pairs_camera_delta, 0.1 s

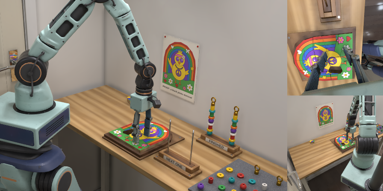R -8 156 1653, -5 92 40, -60 29 -75, 60. Base. Camera 848, 4 -92 -39

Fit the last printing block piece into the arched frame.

position x=+0 y=-2 z=-1 grip=+8 | base forward=+0 left=+0 turn_left=+0.0
